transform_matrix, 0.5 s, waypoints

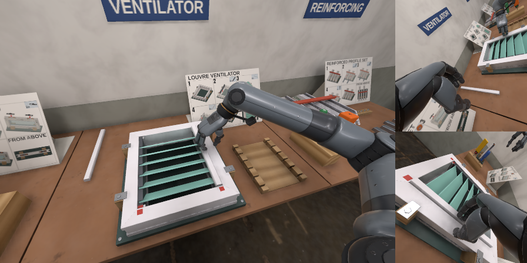R 527 -151 94, 10 -6 -99, -8 99 -7, 27, tips 17 24 123, 25 68 124, 6 68 124, -13 41 62. L 526 453 297, 12 -10 -99, -71 69 -16, 42, tips 17 -17 123, 26 -76 124, 6 -76 125, -13 -40 67. Base. Camera 134 -18 499, 76 -16 -63, -21 -98 0
right matrix: -0.991 -0.081 0.103 0.527 -0.087 0.994 -0.061 -0.151 -0.097 -0.070 -0.993 0.094; gripper: 0.027; thumb: 0.017 0.024 0.123; index: 0.025 0.068 0.124; middle: 0.006 0.068 0.124; ring: -0.013 0.041 0.062
left matrix: -0.694 -0.709 0.123 0.526 -0.720 0.686 -0.104 0.453 -0.011 -0.161 -0.987 0.297; gripper: 0.042; thumb: 0.017 -0.017 0.123; index: 0.026 -0.076 0.124; middle: 0.006 -0.076 0.125; ring: -0.013 -0.040 0.067
base: 0.000 0.000 0.000

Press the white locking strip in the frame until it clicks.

right matrix: -0.991 -0.080 0.104 0.527 -0.087 0.994 -0.063 -0.151 -0.098 -0.072 -0.993 0.079; index: 0.025 0.070 0.125; ring: -0.013 0.041 0.066
left matrix: -0.694 -0.709 0.123 0.526 -0.720 0.686 -0.104 0.454 -0.010 -0.161 -0.987 0.297; middle: 0.006 -0.076 0.124
